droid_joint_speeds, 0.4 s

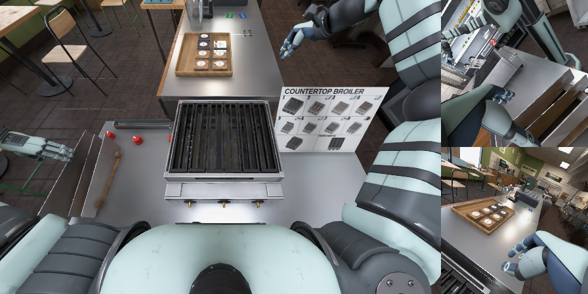R joints 116 37 92 60 71 -12 -52, 636 -209 1114, 1 42 -91, 100 1 1, 5, tips 13 27 104, 13 51 105, 5 37 62, -8 34 55. L joints 156 53 -31 69 18 -87 -156, 325 558 940, 0 0 -100, -1 100 0, 81, tips 12 10 103, 17 -88 105, 4 -90 105, -11 -90 102. Torso joints 672. Base. Head 0 60. Camera 117 3 1388, 50 0 -87, 0 -100 0

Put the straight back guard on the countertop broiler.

[0.00, 0.01, 0.01, 0.03, 0.01, 0.01, 0.01, 0.94, 0.000, 0.000, 0.000, 0.000, 0.000, 0.000, 0.000, 0.000, 0.000, 0.000, 0.000, 0.000, 0.01, 0.00, -0.01, 0.00, 0.00, 0.00, -0.01, 0.00, 0.000, 0.000, 0.000, 0.000, 0.000, 0.000, 0.000, 0.000, 0.000, 0.000, 0.000, 0.000, 0.000, 0.001, 0.000, -0.001, 0.00, 0.00]
